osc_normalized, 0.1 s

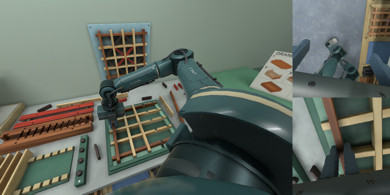R 431 -225 49, 4 7 -100, -51 -86 -8, 11. L 309 388 146, 0 0 -100, 72 -69 0, 110. Base. Head -50 38. Camera 85 -65 492, 51 -60 -62, -77 -64 0

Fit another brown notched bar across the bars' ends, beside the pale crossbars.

[0.004, 0.005, -0.010, 0.000, 0.000, 0.000, 1.00, 0.000, 0.000, 0.000, 0.000, 0.000, 0.000, -1.00, 0.000, 0.000, 0.000, 0.000, 0.000]
